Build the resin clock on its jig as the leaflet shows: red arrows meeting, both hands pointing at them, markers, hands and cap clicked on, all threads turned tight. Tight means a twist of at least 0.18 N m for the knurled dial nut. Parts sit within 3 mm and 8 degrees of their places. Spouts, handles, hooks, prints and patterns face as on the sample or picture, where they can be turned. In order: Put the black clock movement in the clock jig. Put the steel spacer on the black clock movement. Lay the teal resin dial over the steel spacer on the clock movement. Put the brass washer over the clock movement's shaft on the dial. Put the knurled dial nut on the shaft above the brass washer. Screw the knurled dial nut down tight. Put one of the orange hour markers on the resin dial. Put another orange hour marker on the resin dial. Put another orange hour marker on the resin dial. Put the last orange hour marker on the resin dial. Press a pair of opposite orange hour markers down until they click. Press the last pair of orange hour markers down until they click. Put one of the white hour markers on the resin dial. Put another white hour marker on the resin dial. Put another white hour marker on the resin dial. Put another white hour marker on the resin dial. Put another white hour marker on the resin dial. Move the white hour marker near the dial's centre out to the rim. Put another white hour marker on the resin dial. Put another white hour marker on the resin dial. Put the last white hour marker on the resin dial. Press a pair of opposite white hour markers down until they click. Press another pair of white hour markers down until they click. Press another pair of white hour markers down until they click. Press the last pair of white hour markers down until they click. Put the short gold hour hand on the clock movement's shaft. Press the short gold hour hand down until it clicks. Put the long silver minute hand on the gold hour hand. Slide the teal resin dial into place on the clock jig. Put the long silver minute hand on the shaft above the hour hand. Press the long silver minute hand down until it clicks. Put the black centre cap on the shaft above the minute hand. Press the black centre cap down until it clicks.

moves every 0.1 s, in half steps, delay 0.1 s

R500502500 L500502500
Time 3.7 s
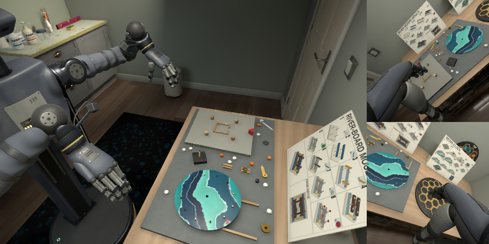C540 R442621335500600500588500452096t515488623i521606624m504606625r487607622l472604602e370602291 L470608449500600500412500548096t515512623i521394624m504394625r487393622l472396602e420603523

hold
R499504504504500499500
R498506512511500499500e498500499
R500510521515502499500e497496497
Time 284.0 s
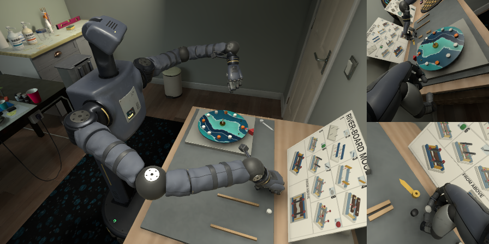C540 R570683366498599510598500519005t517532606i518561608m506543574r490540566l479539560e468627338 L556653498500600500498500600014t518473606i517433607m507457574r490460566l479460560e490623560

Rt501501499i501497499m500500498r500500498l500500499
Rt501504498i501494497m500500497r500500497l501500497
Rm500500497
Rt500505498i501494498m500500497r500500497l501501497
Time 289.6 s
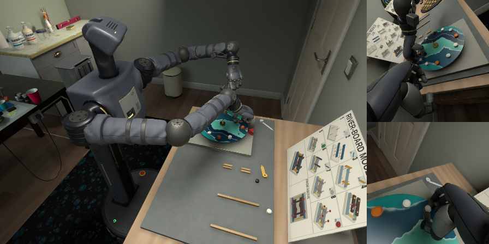C540 R564672452498599510598500519004t518533606i518560608m506544566r490542558l479541553e486619381 L556653498500600500498500600014t518473606i517433607m507457574r490460566l479461560e490624560

Rt500496501i500503500
Rt500496500i500504500
Rt500495501i499506500m500500502r500500502l500500501
Rt500495501i499506500m500499505r500499505l500499504
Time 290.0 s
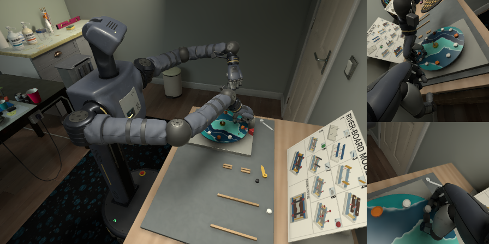C540 R564672452498599510598500519010t518529607i518563608m506544566r490542558l479541553e486619381 L556653498500600500498500600014t518473606i517433607m507457574r490460566l479460560e490624560

Rt500496500i499505500m500500506
Ri500501500m500500505r500499505l500500503
Rt499499499m500500503l500500502
Rm500500502l500499503
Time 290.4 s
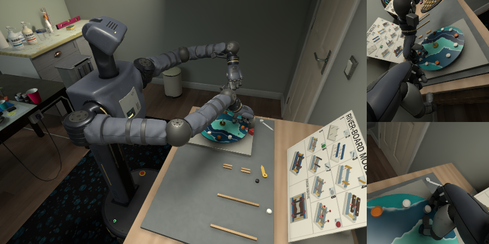C540 R564672452498599510598500519016t518525607i517568608m506544572r490541564l478540557e486619381 L556653498500600500498500600014t518473606i517433607m507457574r490460566l479461560e490624560

Rt500503499i500498499l501499502
R494492498t501505499i501495498m500500498r500500498l501500499
R496474494t501507499i501494498m500500497r500500497l501500497
R496464473500508500500t500499501i500501501m500500501r500500501l500500501
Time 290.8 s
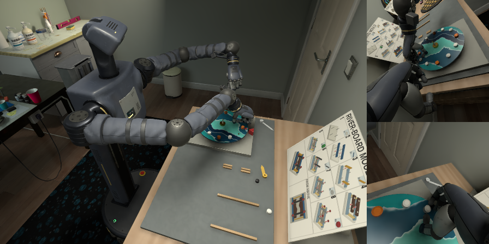C540 R564670451498599510598500519009t518529605i518564606m506544572r491540564l479540558e486618381 L556653498500600500498500600014t518473606i517433607m507457574r490460566l479461560e490624560

R496468442500522500500l500500502
R497476419500530500500l500500502
R498488407500534500500e488486446
R497498405500536500500 Le511500491
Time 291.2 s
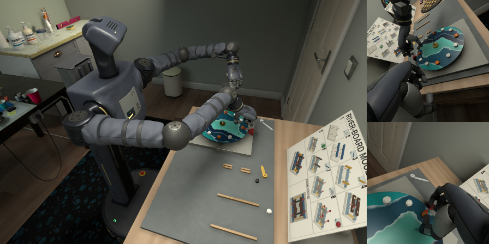C540 R564665436500599510600500500014t517527606i518567608m506544574r491540566l479540559e484614370 L556653498500600500498500600014t518473606i517433607m507457574r490460566l479461560e490624560

R497500405500536500500
R497500406500536500500
R497502405500536500500
R498502403500536500500
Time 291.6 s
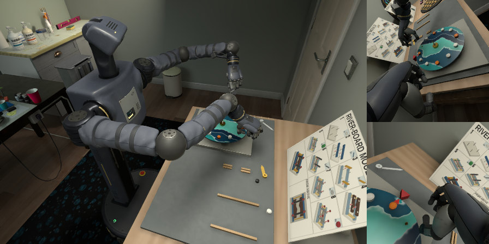C540 R564664418503599510597500476014t517526607i518567608m506544574r491540566l479540559e481613361 L556653498500600500498500600014t518473606i517433607m507457574r490460566l479461560e490623560

R497502405499536502500
R497502406499536502500e485496470
R497502406500534500500
R497500405498536499500
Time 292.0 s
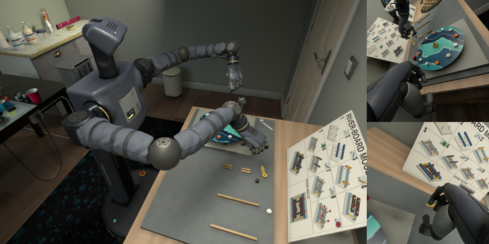C540 R564665398505599510588500452014t517526607i518567608m506544574r491540566l479540559e477612352 L556653498500600500498500600014t518473606i517433607m507457574r490460566l479461560e490623560

R497500405500536500500
R497500405500536500500
R499502405500536500500
R499502405499536502500e494502492
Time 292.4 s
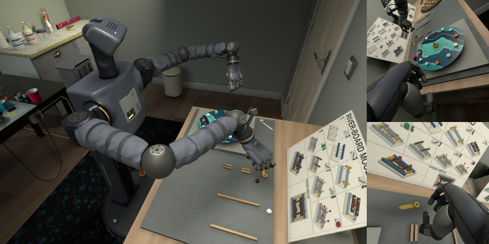C540 R564665375508599508569500428014t517526607i518567608m506544574r491540566l479540559e473613344 L556653498500600500498500600014t518473606i517433607m507457574r490460566l479460560e490623560

R497502406499536502500e496500494
R497504406498536499500e499504497
R497514406498536499500e503512503
R499528411500532500500
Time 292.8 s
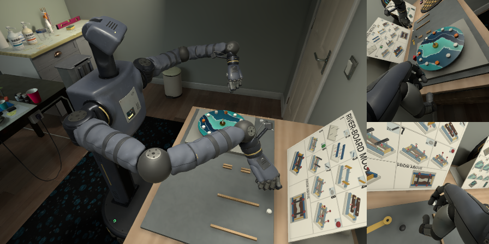C540 R564666354509599505548500412014t517526607i518567608m506544574r491540566l479540559e471613341 L556653498500600500498500600014t518473606i517433607m507457574r490460566l479461560e490623560

R499546420500524500500
R497554438500516500500
R496550461
R495532484
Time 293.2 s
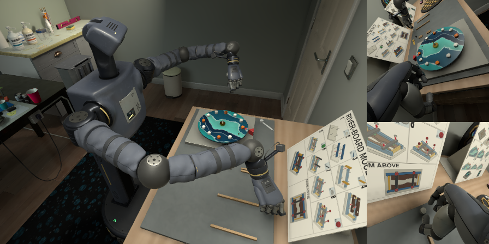C540 R564676340509599505536501407014t517526607i518567608m506544574r491540566l479540559e470618340 L556653498500600500498500600014t518473606i517433607m507457574r490460566l479461560e490624560

R495514496
hold
hold
R497512501498500499500
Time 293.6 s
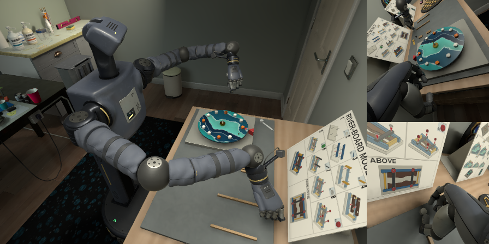C540 R564678340509599504536501407014t517526607i518567608m506544574r491540566l479540559e470619340 L556653498500600500498500600014t518473606i517433607m507457574r490460566l479461560e490624560

R497522503
R497526503
R497520501
R496516501
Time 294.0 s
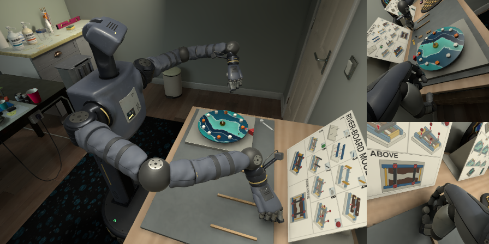C540 R564682340510599504536500407014t517526607i518567608m506544574r491540566l479540559e471622341 L556653498500600500498500600014t518473606i517433607m507457574r490460566l479461560e490624560

R495512503
R496508501
hold
hold
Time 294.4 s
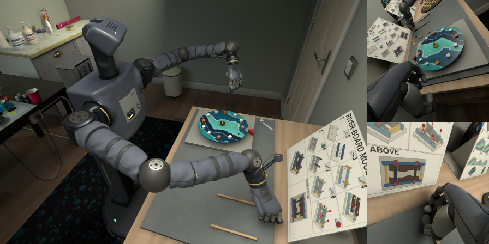C540 R564683340510599504536500407014t517526606i518567608m506544574r491540566l479540559e471622341 L556653498500600500498500600014t518473606i517433607m507457574r490460566l479461560e490623560

Rt500504500i500496500
Rt500505500i500495500
hold
Ri500495500
hold
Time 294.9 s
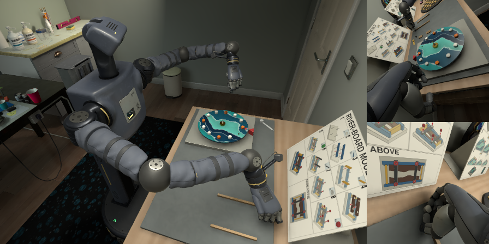C540 R564683340510599504536500407008t517530606i518562608m506544574r491540566l479540559e471622341 L556653498500600500498500600014t518473606i517433607m507457574r490460566l479460560e490624560

Rt500503500i500497500
Rt500503500
Rt500501500i500499500
Rt501500499i501497499
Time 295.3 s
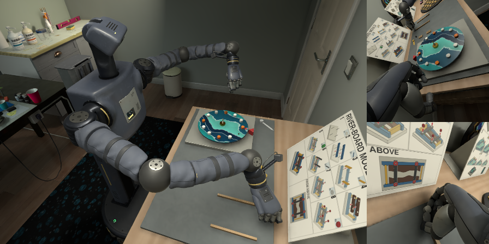C540 R564683340510599504536500407005t517532606i518561608m507544574r491540566l479540559e471622341 L556653498500600500498500600014t518473606i517433607m507457574r490460566l479461560e490624560

Rt501502498i501495497m500500497r500500497l500500498
Rt501504498i501494497
Rm500500497l501500497
Rt500505498i501494498m500500497r499500497
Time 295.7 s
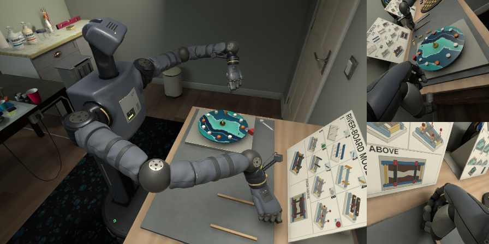C540 R564684340510599504536500407004t518533605i518559607m507544571r491540563l479540558e471623341 L556653498500600500498500600014t518473606i517433607m507457574r490460566l479461560e490624560

Rm500500497l501500498
Rm500500497r500500497l500500498
Rm500500497r500500497l500500498
hold
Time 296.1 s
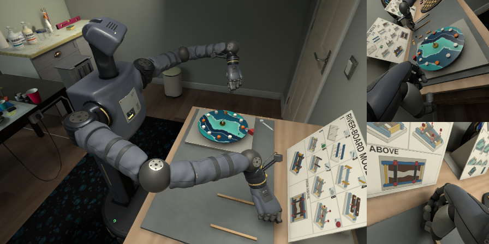C540 R564684340510599504536500407003t518533605i518559607m507544567r490540560l479540555e471623341 L556653498500600500498500600014t518473606i517433607m507457574r490460566l479461560e490624560

Rm500500497r500501497l500501498
hold
R497500503m500500497l500501498
R497496503
R497492501t500502499m500501498r499501499
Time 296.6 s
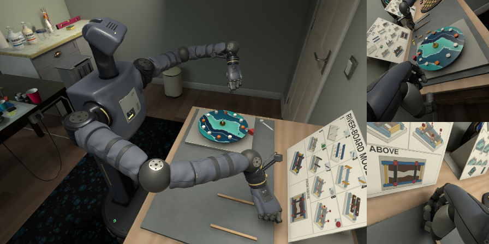C540 R564683340510599503536500407003t518534605i518560607m507544564r490541557l478541552e471622341 L556653498500600500498500600014t518473606i517433607m507457574r490460566l479461560e490624560

R496486501t500501500i501496499m500501500l500501499
R494474506t499500500m500500502r500501500l500500501e509486511
R494466517500494500500r500500502
R493468542498482499500m500499503
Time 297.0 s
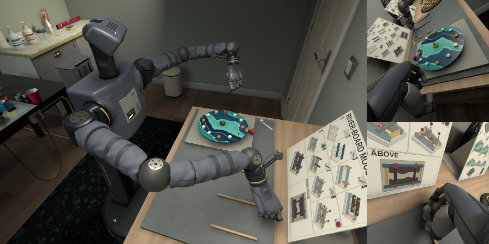C540 R564679341510599504537500407004t518533606i519559608m507545564r490542557l478541552e470619340 L556653498500600500498500600014t518473606i517433607m507457574r490460566l479461560e490623560

R489480568500470500500t500501499l501500501
R488486582500464500500
R489490585500464500500e503492505
R491492587500464500500
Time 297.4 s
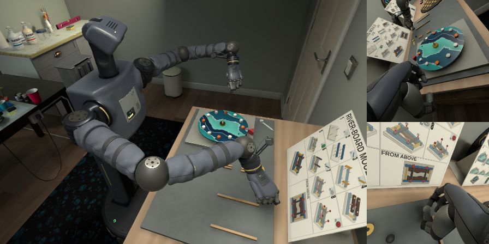C540 R563675355509599505556499417004t517533606i519559608m507544566r490542559l479541553e469617339 L556653498500600500498500600014t518473606i517433607m507457574r490460566l479461560e490623560

R489492587500462500500
R489492587502462501500
R488494584502462501500
R489494587500462500500
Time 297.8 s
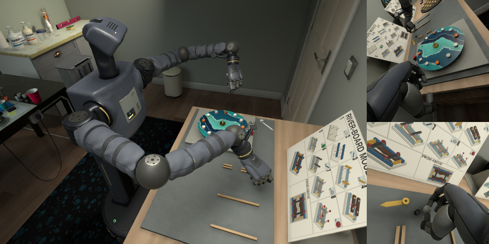C540 R561673374507600507577500436004t517533606i519559608m507544566r490542559l479541553e470616340 L556653498500600500498500600014t518473606i517433607m507457574r490460566l479460560e490623560

R489492587500464500500e516500522
R491492587502464501500e517498524
R489494585500464500500e515498526
R489494587500462500500e518504529
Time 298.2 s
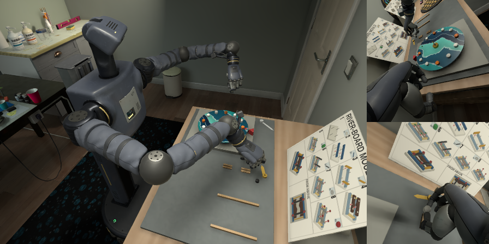C540 R559671392504599509591500459004t517533606i519559608m507544566r490542559l479541553e473615344 L556653498500600500498500600014t518473606i517433607m507457574r490460566l479461560e490623560

R489492587500462500500e517506531
R489492587502462501500e519504531
R489494585502464501500e521504534
R489494587500468500500e523506541
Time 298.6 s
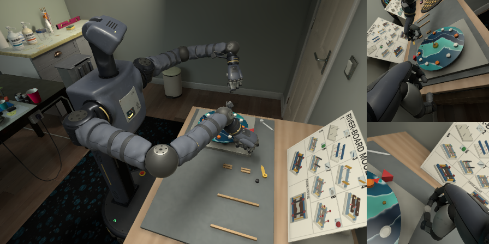C540 R557670411501600510599500486004t517533606i519559608m507544566r490542559l479541553e477615350 L556653498500600500498500600014t518473606i517433607m507457574r490460566l479461560e490622560

R489494587500472500500e523506545
R491494573501482498500e519504544
R494494553e517502539
R493498527
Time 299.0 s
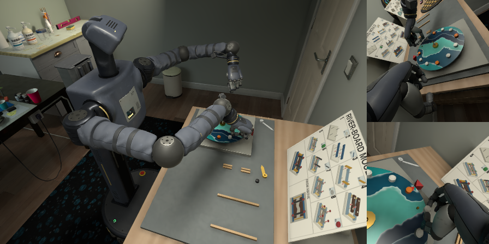C540 R556669427500600510600500503004t517533606i519559608m507544566r490542559l479541553e480614358 L556653498500600500498500600014t518473606i517433607m507457574r490460566l479460560e490623560

hold
hold
hold
R499510497
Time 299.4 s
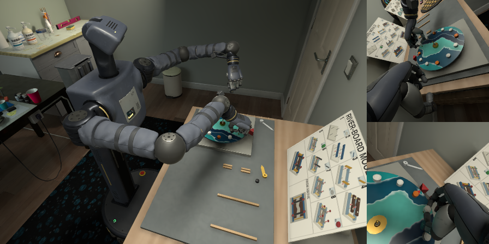C540 R556668429500600510600499502004t517533606i519559608m507544566r490542559l479541553e480614359 L556653498500600500498500600014t518473606i517433607m507457574r490460566l479461560e490623560

R499516497
R499520497
R499518497
R496512499
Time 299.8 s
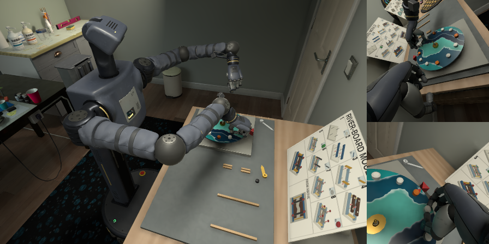C540 R556671429500600510600499502004t517533606i519559608m507544566r490542559l479541553e480616359 L556653498500600500498500600014t518473606i517433607m507457574r490460566l479461560e490623560

R496506501
hold
hold
Rt501501500i500498499r500500501
Rt501500500i500499500r500500501
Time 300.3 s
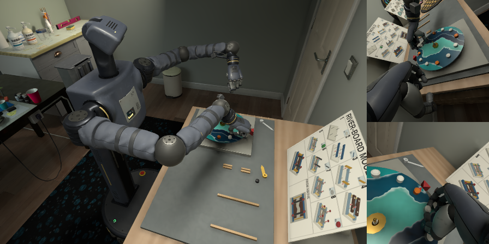C540 R556672429500599510600499502004t517533606i519559608m507544566r490542559l479541553e480617359 L556653498500600500498500600014t518473606i517433607m507457574r490460566l479460560e490623560

Rt500499500i500501500r500500499
Rt499498500i500502500r500500499
Rt499496500i500503500
Rt500495500i500504500
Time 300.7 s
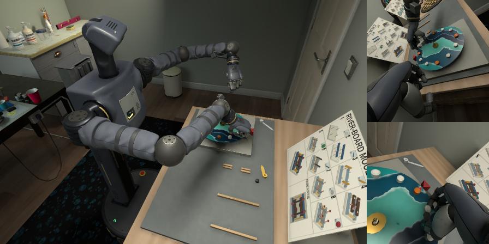C540 R556672429500599510600499502006t517531606i519561608m507544566r490542559l479541553e480617359 L556653498500600500498500600014t518473606i517433607m507457574r490460566l479460560e490623560

Rt500496500i499507500m500500504r500499503l500499502
Rt500497500i499507500m500500506r500499505
Ri498506499m500500506
Rr500500504l500500502
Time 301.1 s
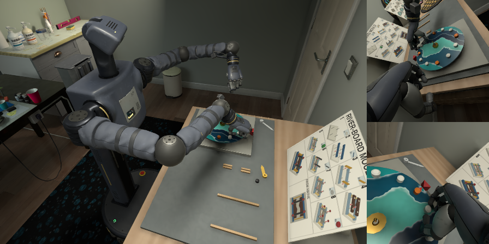C540 R556672429500600510600499502014t518526606i518568608m507544571r490540562l478540555e480617359 L556653498500600500498500600014t518473606i517433607m507457574r490460566l479461560e490623560

Rt499499500i499500500m500500502
Ri500498500r500500502l500500502
R498498499l500500502
R498484499i500498500
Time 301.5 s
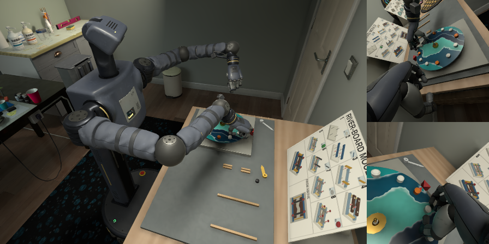C540 R556672429500600510600499502016t517526606i517569607m507544574r490541565l478540557e480617359 L556653498500600500498500600014t518473606i517433607m507457574r490460566l479461560e490623560

R498466499500500500500
R496458501t499501500
R496460501t500501500l501499501
R496476501
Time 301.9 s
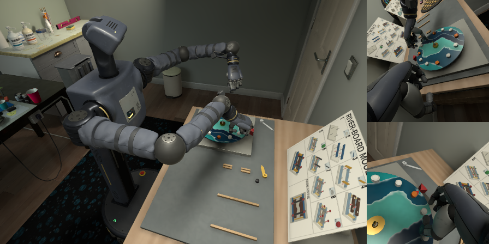C540 R556666429500600510600500502015t517525606i517567607m507544574r490540566l478540558e480614359 L556653498500600500498500600014t518473606i517433607m507457574r490460566l479461560e490623560

hold
R498500499
hold
Li500499501
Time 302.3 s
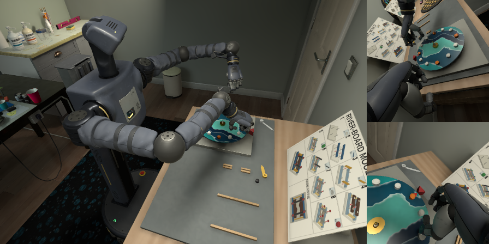C540 R556663428500600510600500502014t517526606i517567607m507544574r490540566l479539559e480612359 L556653498500600500498500600014t518473606i517433607m507457574r490460566l479461560e490623560

Lt513493503i499491505m499500506r500500501
Lt534478500i500466510m498490531r499500517l500501506
Lt546459490i502441500m497447551r496473548l496494528
Lt536446475i507442489m498403529r491422546l488461543
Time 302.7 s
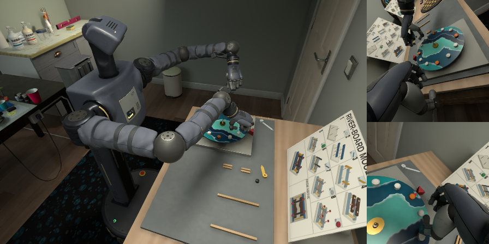C540 R556663429500600510600500502014t517526606i517567607m507544574r490540566l479539559e480612359 L556653498500600500498500600014t541461610i516411617m505454595r490461577l480461564e490623560

Lt509444467i508459481m500402495r493402515l478425523
Lt490459473i508482487m501441476r496424484l484425497
Lt488479485i504496496m501488491r501475487l494463490
Lt493497500i498512510m500508506r501496497l500490493
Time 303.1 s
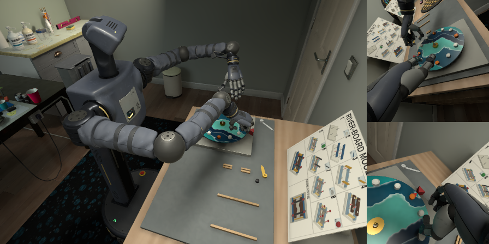C540 R556663429500600510600500502014t517526606i517567607m507544574r490540566l479539559e480612359 L556653498500600500498500600030t562399575i525359600m504350606r482362604l459386593e490623560

Lt497514510i491539525m499542519r501520512l501507505
Lt490529515i491571526m500586502r504570510l507539511
Lt478541509i496579513m502591465r506593475l516571492
Lt468542498i499551502m503559450r506571451l516566465
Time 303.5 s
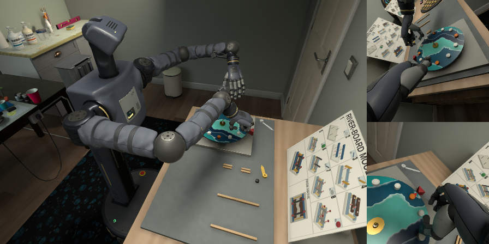C540 R556663429500600510600500502014t517526606i517567607m507544574r490540566l479539559e480612359 L556653498500600500498500600000t554410585i517396624m503398625r484389618l461396599e490623560

Lt475532495r503527454l519532457
Lt486516494i500505499
Lt495505496i501504499m500500496r500500493l501500493
Ri500500501 Lt497502497l500500498
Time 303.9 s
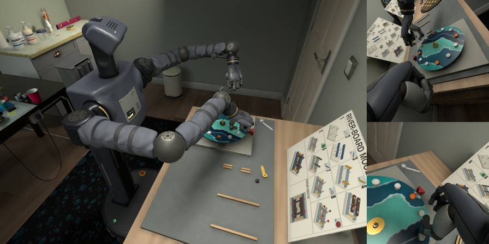C540 R556663429500600510600500502014t517526606i517567607m507544574r490540566l479539559e480612359 L556653498500600500498500600000t524453584i516447626m506457576r490460569l478461562e490623560

Rt513507503i499509505m499500506r500500502 Lt498502498
Rt536523500i500531510m498510532r500498515l500498505 Li500502499
Rt547542490i502556502m497553551r496523547l497507529
Rt536555475i506563485m498597529r492574548l488542544 Li500501500
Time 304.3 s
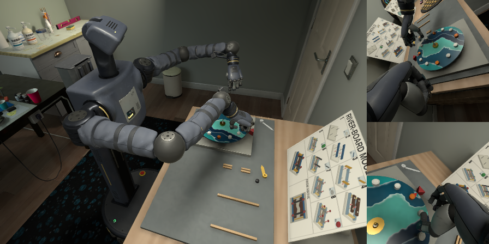C540 R556663429500600510600500502013t541539610i516588617m505546595r490538576l479538563e480612359 L556653498500600500498500600000t521455580i517452625m506456574r490460566l478461560e490623560

Rt508556467i508543480m500597494r492604512l479578523 Li500501500
Rt490540473i508519485m501559476r496581485l483571500 Li500501500
Rt491519485i505504497m501513491r501528486l493536489
Rt497501500i499490510m500493506r501502498l498509494
